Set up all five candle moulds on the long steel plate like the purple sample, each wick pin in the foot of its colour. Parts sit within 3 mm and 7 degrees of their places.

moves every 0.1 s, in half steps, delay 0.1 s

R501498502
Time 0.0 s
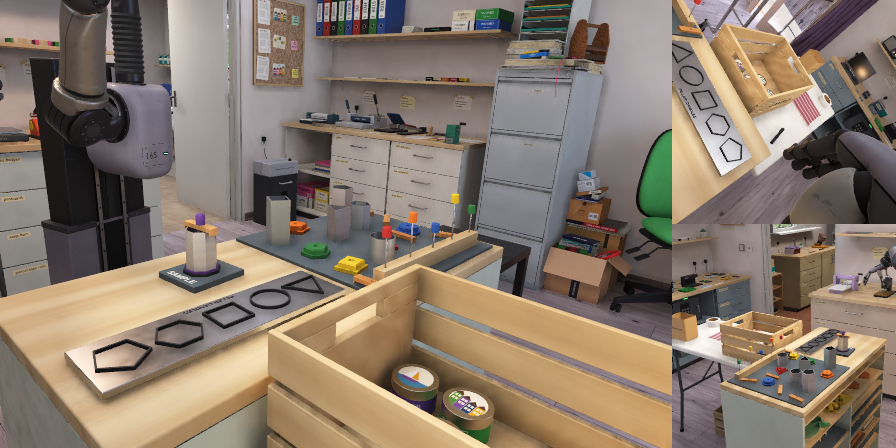C517 R390508396500600500589500454081t513490603i518589604m503590605r489590602e389465475

B504503506
B513512521
B524522539
B531528549
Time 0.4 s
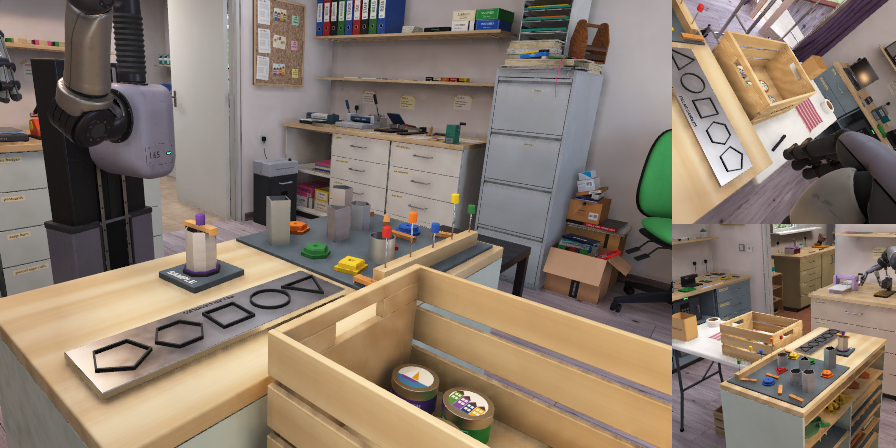C517 R409508401501600500592499461081t513490603i518589604m503590605r489590602e400465478

B530527547
B522519534
B509508515
hold
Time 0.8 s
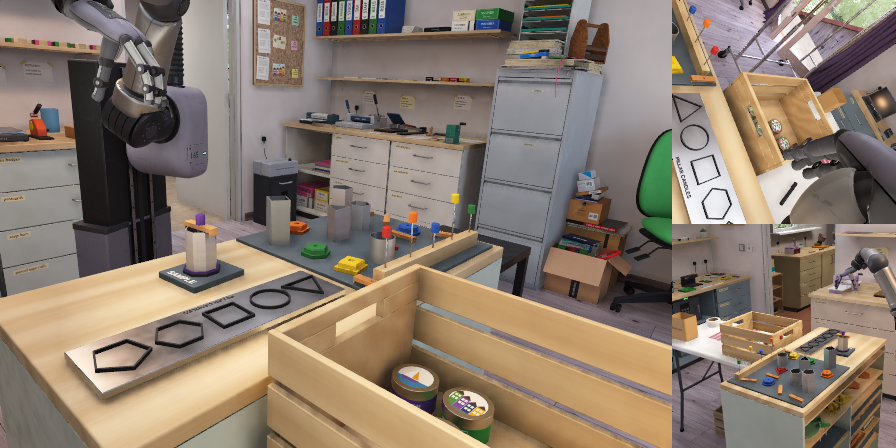C517 R434508408499600500595501469081t513490603i518589604m503590605r489590602e419465485

hold
hold
hold
hold
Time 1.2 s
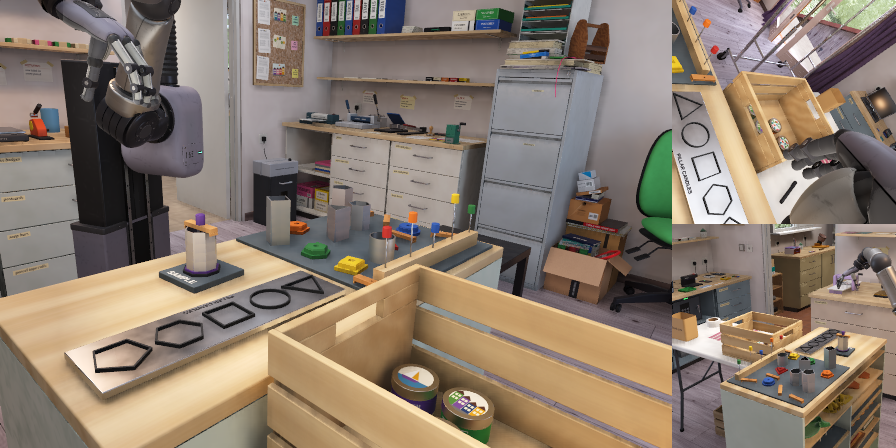C517 R431508407500600500595500469081t513490603i518589604m503590605r489590602e418465485

hold
hold
hold
Rr500498500
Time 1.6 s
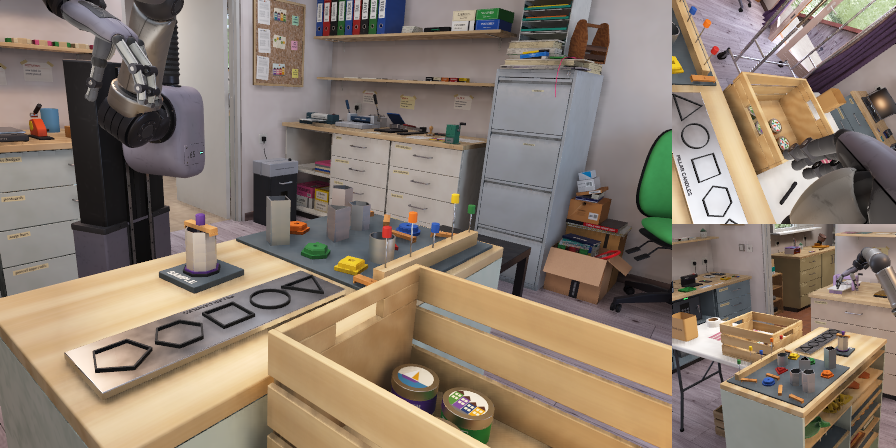C517 R431508407500600500595500469081t513490603i518589604m503590605r489590602e418465485

Ri501500500m501500500r500479500
Ri502500500r501454487
Rm502500500r502451465
Rr502468455
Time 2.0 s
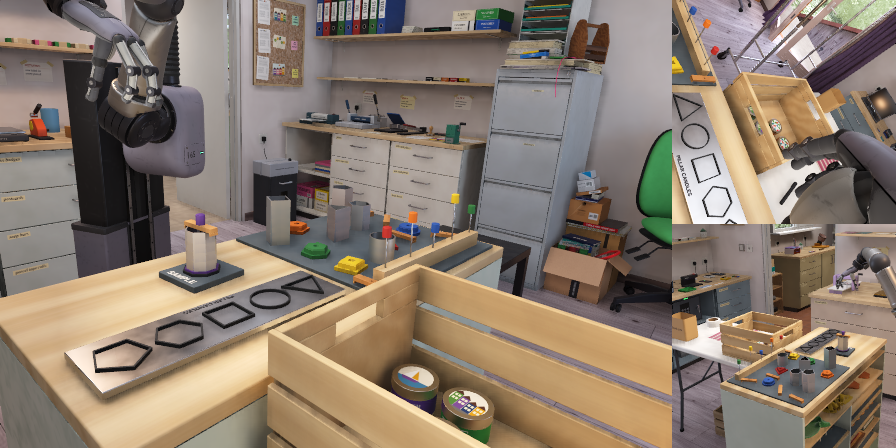C517 R431508407500600500595500469081t513490603i519589604m504590605r490544588e418465485

Rr501490470
Rr501499487
Rr500500495
hold
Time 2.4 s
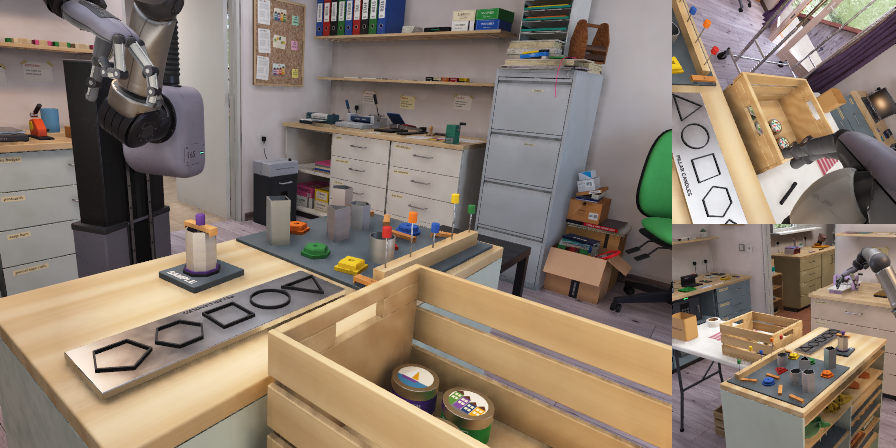C517 R431508407500600500595500469081t513489603i520589604m505590605r492534556e418465485

R503500503502500499500
R511504507504502499500
R520510510510504499500e499502496
R534518514516506497500e498500494
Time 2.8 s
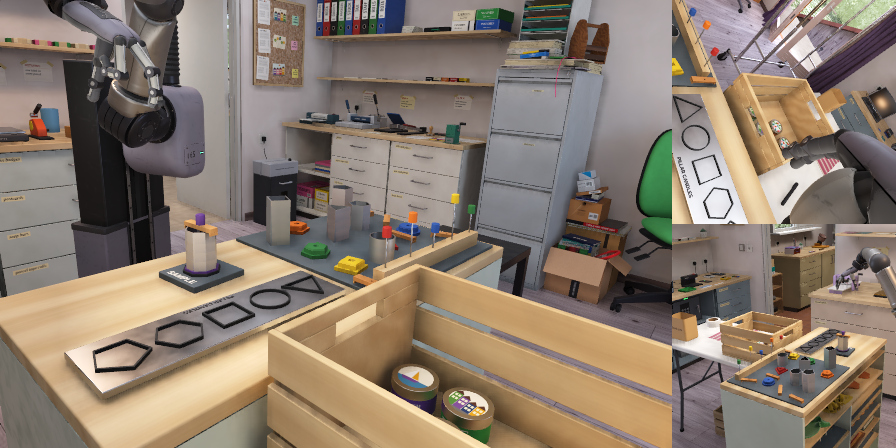C517 R433509408501600502595500468081t513489603i520589604m505590605r491534555e419465485

R547524520524508496500e495502491
R559530527532508494500e495502491
R571536535538510494500e496502489
R584538544543512496500e496502487
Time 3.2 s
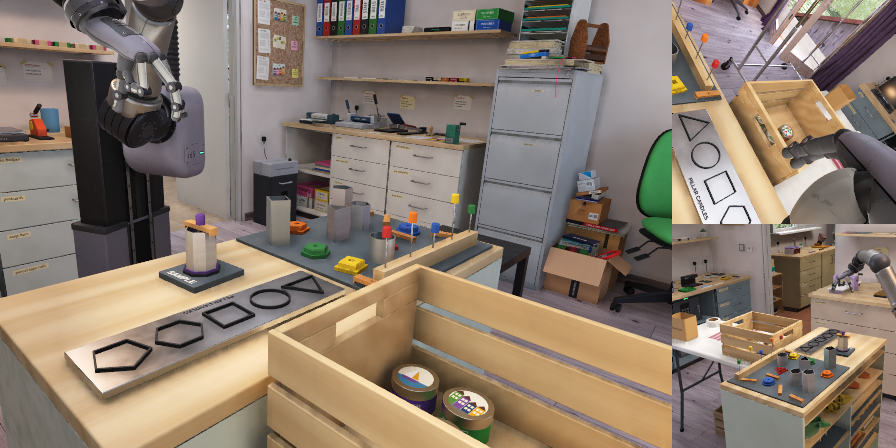C517 R441513412504598518593503464081t513489603i520589604m505590605r491534555e418465484

R594538555547514497500e494504487
R606534566552516499500e494504487
R614530578557516500500e494504487
R623524590560518503500e493504485
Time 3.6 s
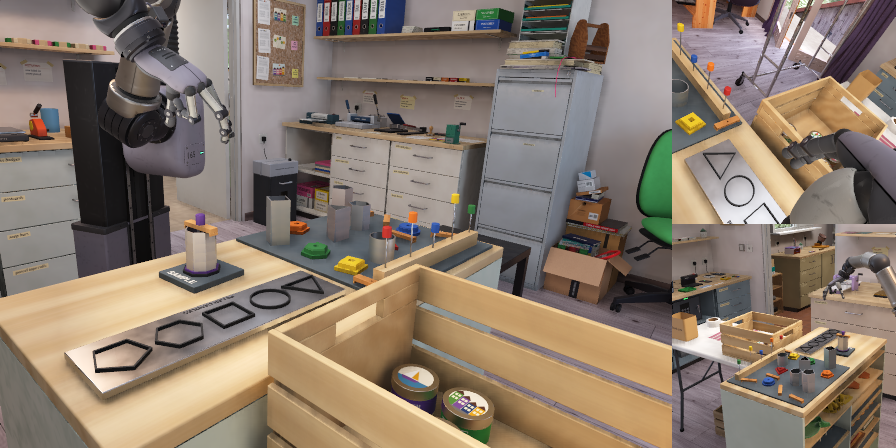C517 R457519422507590543590513459081t513489603i520589604m505590605r491534555e417466482

R628516605561518505500e491504486
R630506619562518509500e492502488
R630496632563518513500e492502488
R626490645565518516500e493504485
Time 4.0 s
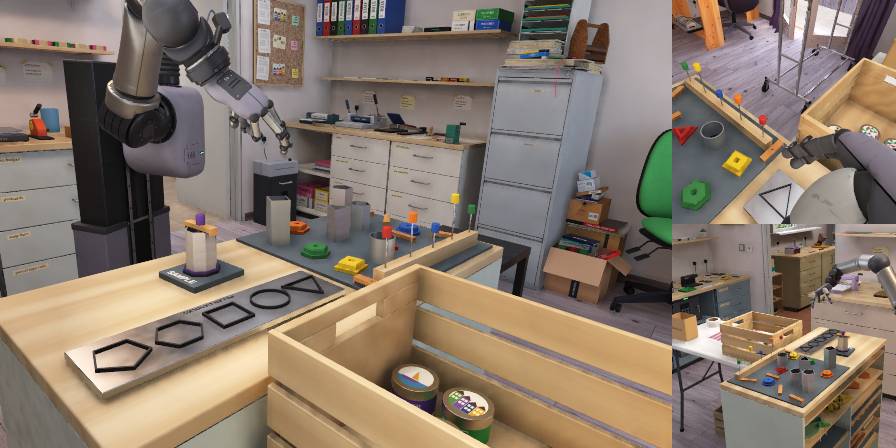C517 R480521443508568573584534459081t513489603i520589604m505590605r491534555e416466480

R616490657565516523500e492506482
R597494672560510528500e489508478
R570502685551496532500e487510475
R534510695537476530500e482512470
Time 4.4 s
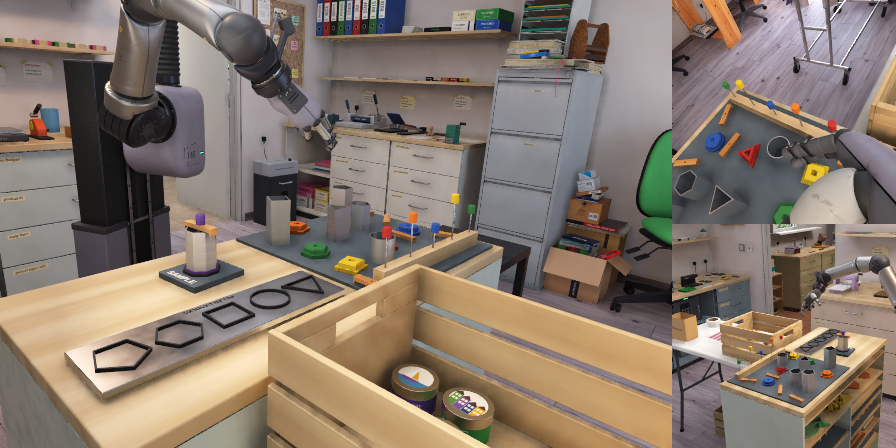C517 R493519466504545589577556468081t513489603i520589604m505590605r491534555e415467477

R490516704520454523500e477514463
R449514700502430512500e469514458
R413510689485410499500e464516455
R389502668473396482500e460520454
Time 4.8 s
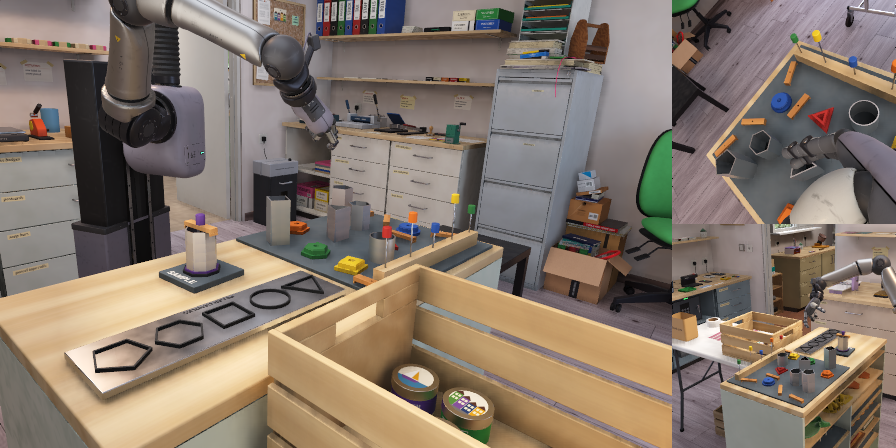C517 R486522500466540585577564500081t513489603i520589604m505590605r491534555e411469471

R378494640463392466500e457522453
R379488610454392452500e455524454
R389482583451398441500e454526456
R406476559446406434500e455528460
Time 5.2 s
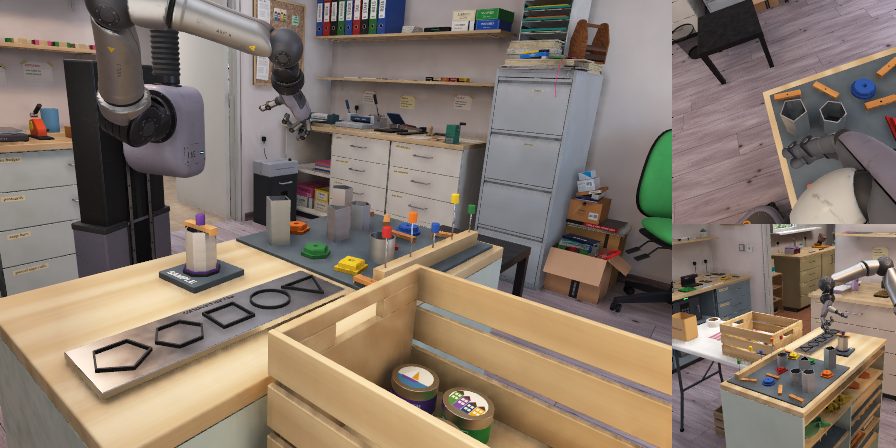C517 R468522515442564550581550529081t513489603i520589604m505590605r491534555e404473464

R428472537446418427500e460528463
R452468520446432425500e467530465
R481464506450450426500e478530467
R511460494458472432500e492532471
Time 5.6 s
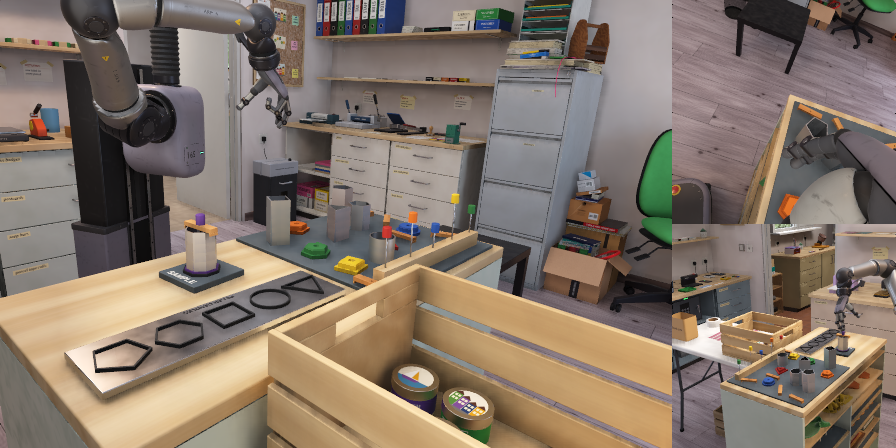C517 R460518518462592507581530551081t513489603i520589604m505590605r491534555e398477458

R539458485467494439500e508532474
R563460479480512452500e524532477
R576466475492524463500e534532482
R577472472502532474500e539530485
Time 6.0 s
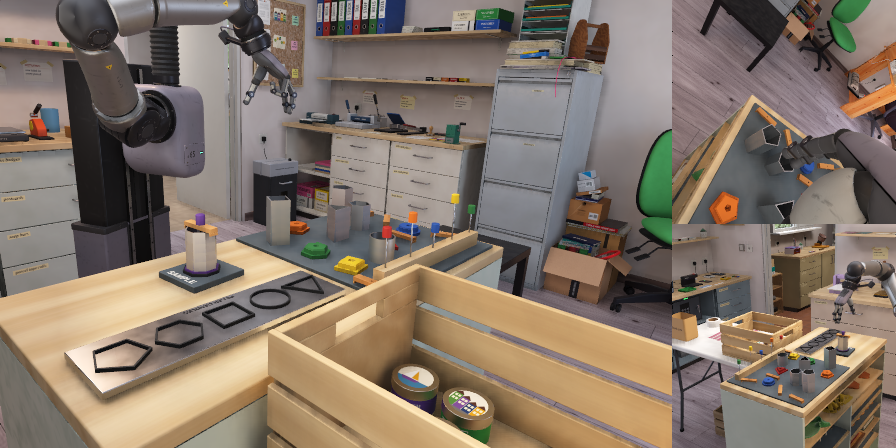C517 R468512515490599493587512547081t513489603i520589604m505590605r491534555e401482455

R573480473506532481500e538528487
R561488475508530487500e533524491
R552492480508526491500e527520493
R539496485506520494500e522516495
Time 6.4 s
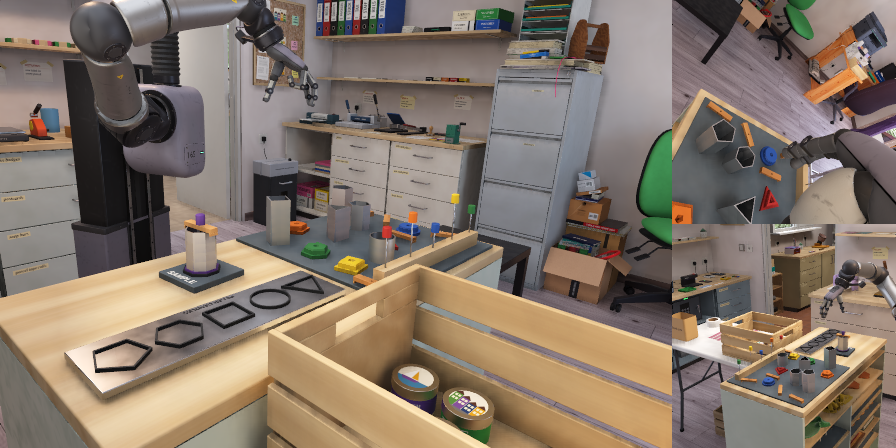C517 R479510510498600498595503532081t513489603i520589604m505590605r491534555e406486453

R528496491505514496500e516512497
R517498494503508497500
hold
hold
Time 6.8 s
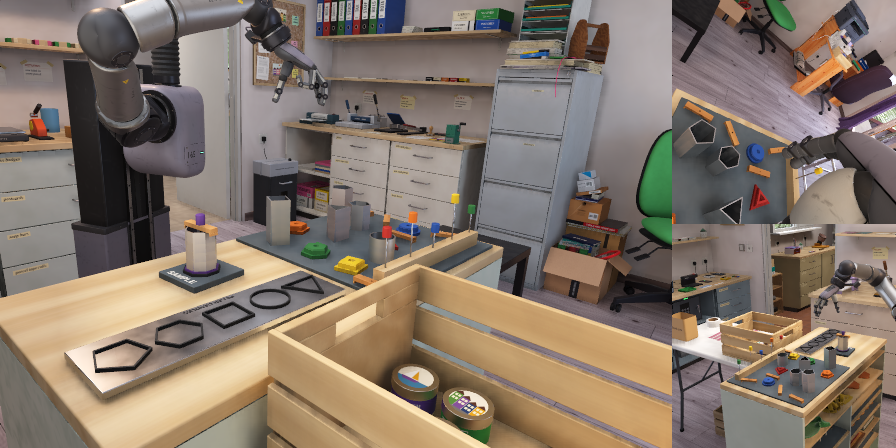C517 R483509509500600500597500526081t513489603i520589604m505590605r491534555e408488453

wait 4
R500498506
hold
hold
R499498504
hold
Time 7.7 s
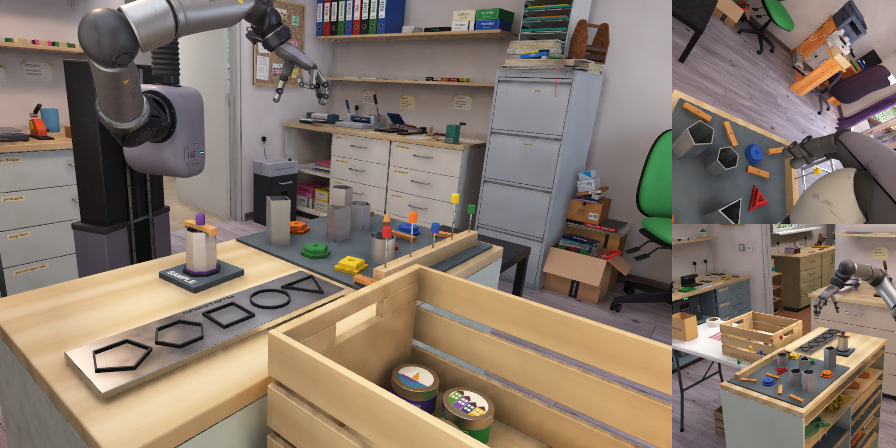C517 R483509509500600500597500526081t513489603i520589604m505590605r491534555e409488453

hold
R499492504t500508501i500489501m500492500
R499490504t500512501i500485501m500488500
R499506504t500512501i500487500m500488500
R501532504t500505500i500496500m500490500
R501576502t500505500i500498500m500495500
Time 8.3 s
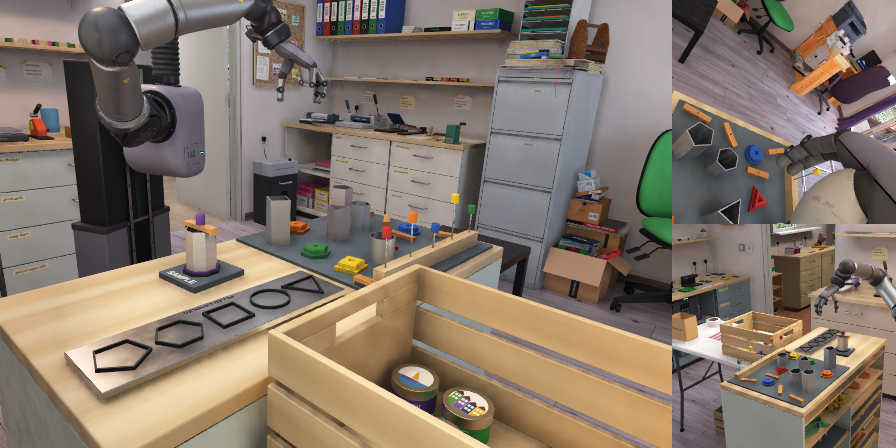C517 R482510510500600500597500526061t513502605i520574605m505576605r491534555e408488453

R503614501t500504500i500497500m500499500e499538477
R503650503t500516500i500491500m500495500r500500499e504550473
R501670504t500504500i500498500m500497500r501500500e508556474
R500682506500500500500t500498500i500502500m500499500r500500501e516558478
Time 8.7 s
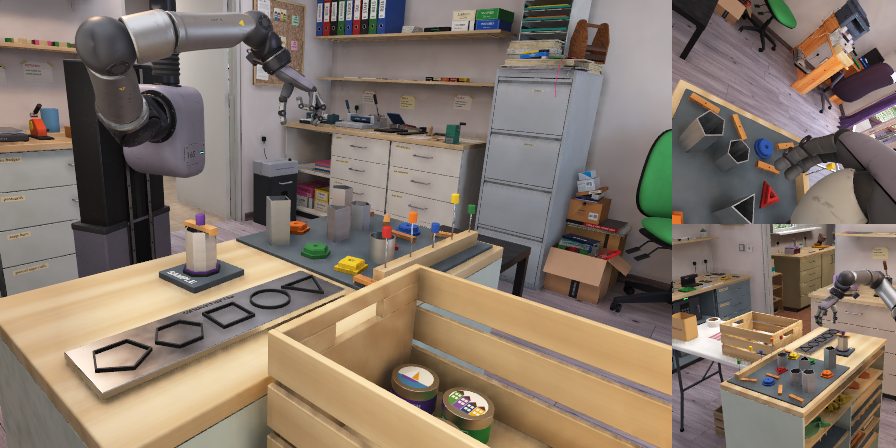C517 R483527509500600500597500526047t513511605i520569605m505572605r492534555e409494449

R500686506r500500501e522558482
R498678507e527558487
R498662507e531556492
R497630505
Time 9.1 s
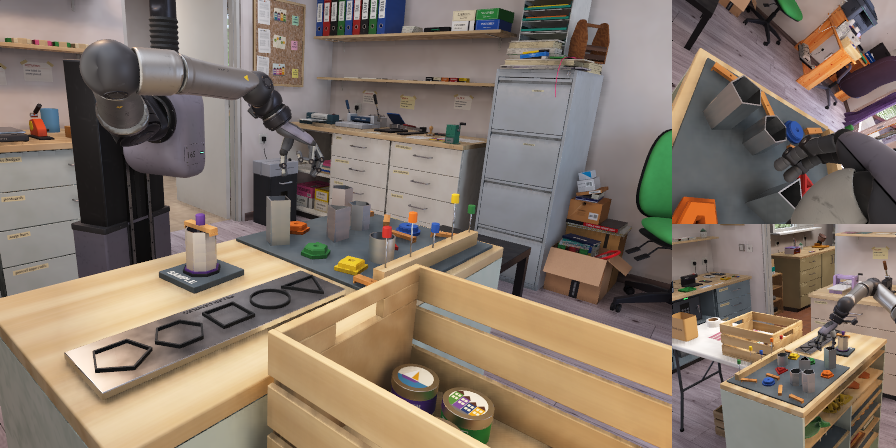C517 R483556510500600500597500526053t513506605i520572605m505572605r492534556e413503447

R497598505
R499562503
R499536503
hold
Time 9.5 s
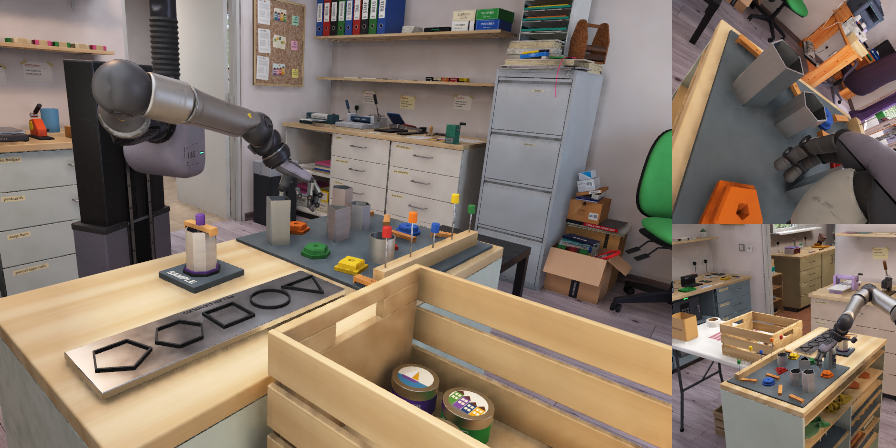C517 R483571510500600500597500526054t513506605i520572605m505572605r492534556e416508446

R501506502
R501502502
hold
hold
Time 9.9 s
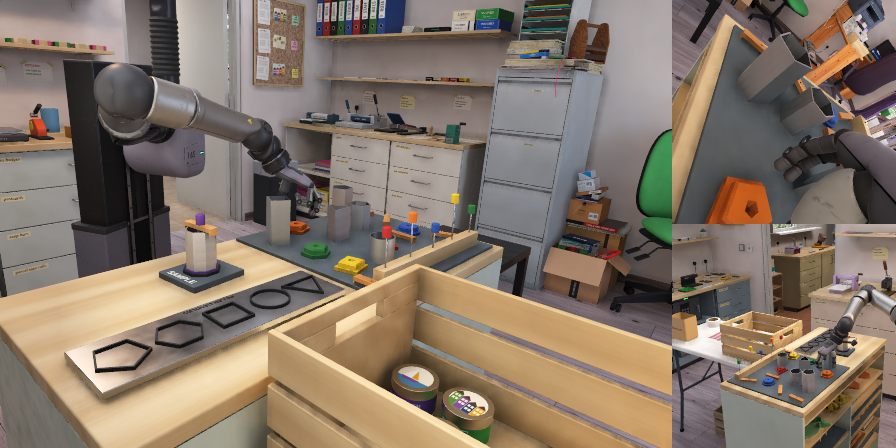C517 R483573510500600500597500526054t513506605i520572605m505572605r492534556e416508446

hold
R498508501
R498516501
R498528501
R499534503
R499530503
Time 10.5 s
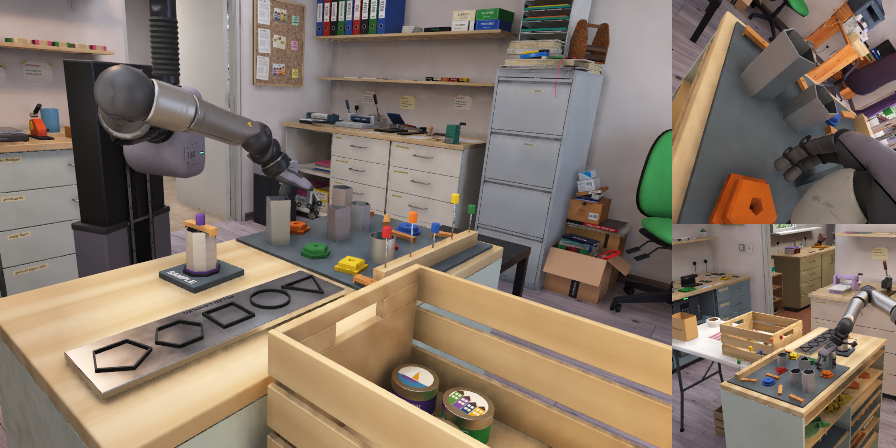C517 R483575510500600500597500526054t513506605i520572605m505572605r492534556e417510446

R499520503t500504500i500496500m500496500
R499512503i500495500m500495500
R501508502t500504500i500495500m500495500
R501504502t500504500i500495500m500495500
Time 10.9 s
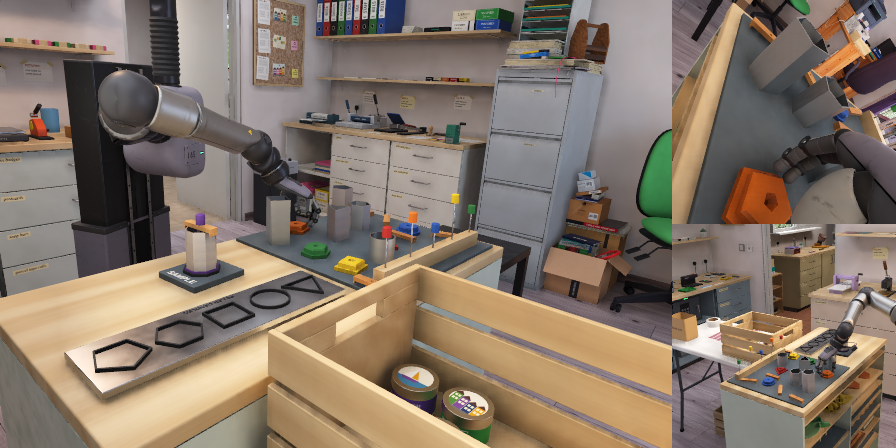C517 R483579510500600500597500526047t513509605i520568605m505568605r492534556e417511446

Rt500504500i500495500m500495500
Rt500504500i500495500m500495500
Rt500499500i500495500m500499500
Rt500504500i500499500m500498500
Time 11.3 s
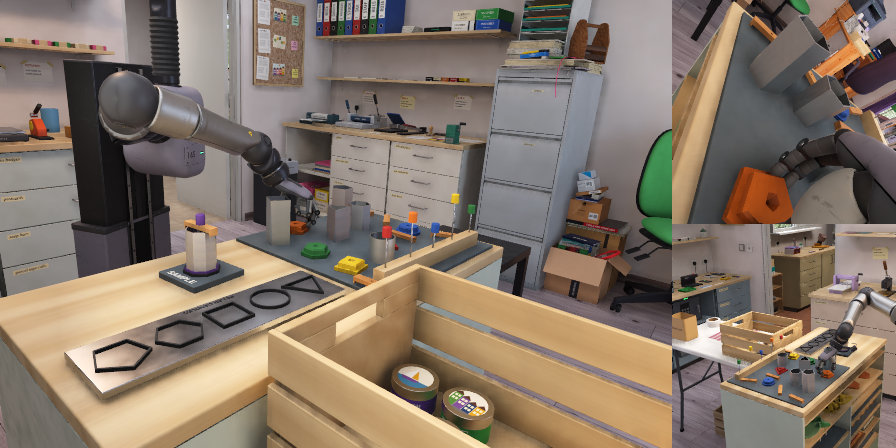C517 R483579510500600500597500526041t513510605i520563606m505564605r492534556e417511446

Rt501512498i500496499m500495498r500500498
R499498503t501520496i499493498m500492497
R501486502t501521496i499491498m500491497r500500497
R501470502t501521496i499489498m500489498
R501436502r500500498
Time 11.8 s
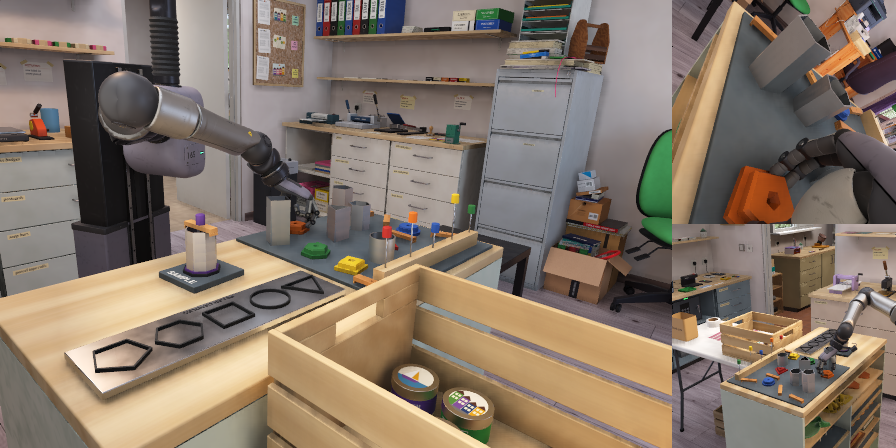C517 R483579510500600500597500526037t513513604i520563605m505564605r492534553e417511446

R501404502r500500498e475462500
R500368500m500489497r500500498e467450503
R499342496500502500500e461446504
R496336474500506500500r500500498e449454500
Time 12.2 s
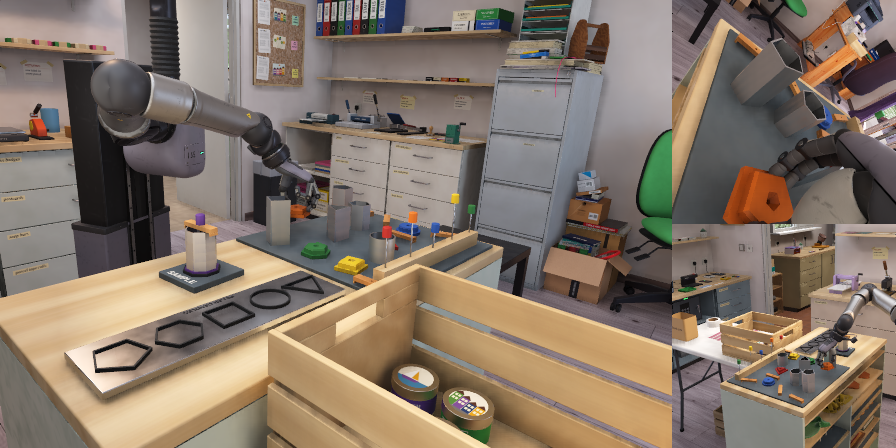C517 R483564510500600500597500526037t513513605i520562605m505563605r492534551e413504447

R493348448500512500500e439470493
R489390404500518500500e425500483
R488436369500526500500t502521496r500501498e416530475
R487482340500530500500
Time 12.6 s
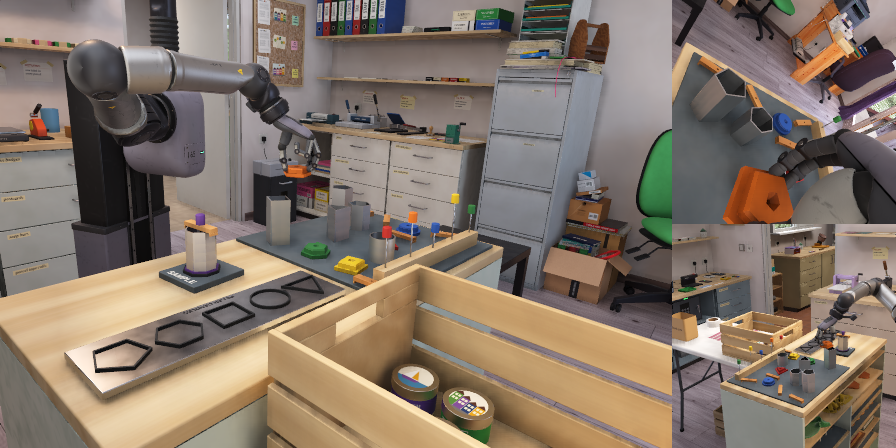C517 R482542500500600500598500519037t513513605i521562605m505563605r492534549e402502444

R487512327501534502500
R485530322498536501500
R481538323498536501500r500501499
R475540323498536501500
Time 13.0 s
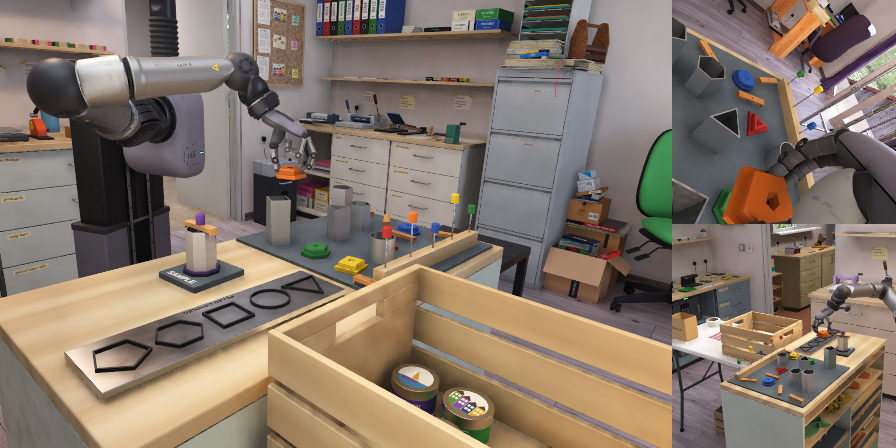C517 R481543473500600501600500501037t513513605i521562605m505563605r492535547e388512441

R468540323498536501500
R460540324498536501500
R453542326498536501500
R443542329498536501500
